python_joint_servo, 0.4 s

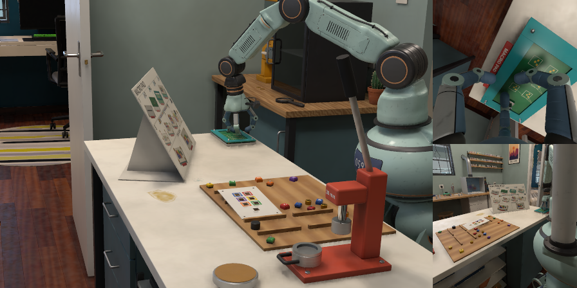R joints 56 55 76 -3 50 -54, 273 -509 20, -17 0 -99, 99 1 -17, 37, tips 0 -25 133, 22 13 133, -24 14 133. Torso joints 285. Base. Camera 1094 1587 590, -32 -91 -26, -95 32 2
arm.servo_j([0.976, 0.968, 1.330, -0.050, 0.866, -0.949])
arm.gripper.move(0.037)
arm.move_thumb(0.000, -0.025, 0.133)
arm.move_index(0.022, 0.013, 0.133)
arm.move_middle(-0.024, 0.014, 0.133)
torso.move(0.285)
base.move(0.000, 0.000, 0.000)

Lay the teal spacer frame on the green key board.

arm.servo_j([0.968, 0.883, 1.379, -0.050, 0.902, -0.946])
arm.gripper.move(0.050)
arm.move_thumb(0.000, -0.032, 0.134)
arm.move_index(0.028, 0.017, 0.134)
arm.move_middle(-0.029, 0.018, 0.134)
